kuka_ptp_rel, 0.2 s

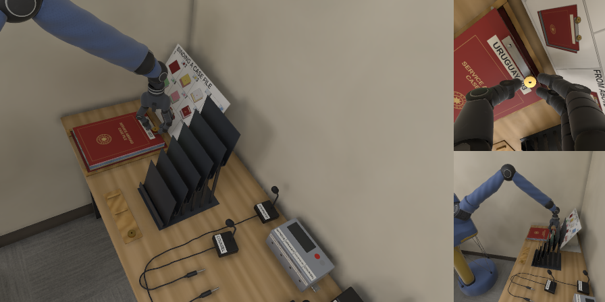R joints -45 146 -28 82 -2 45 -133, 705 -825 68, -1 1 -100, -2 -100 -1, 28, tips 0 -26 176, 15 25 178, -15 25 178. Torso joints 576. Base. Camera -248 -946 1014, 67 -13 -73, -1 -98 18

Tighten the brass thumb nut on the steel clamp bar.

PTP_REL {A1 -0.55, A2 -0.13, A3 -0.20, A4 -0.11, A5 1.14, A6 -0.31, A7 -9.75}
GRIP(28.8)
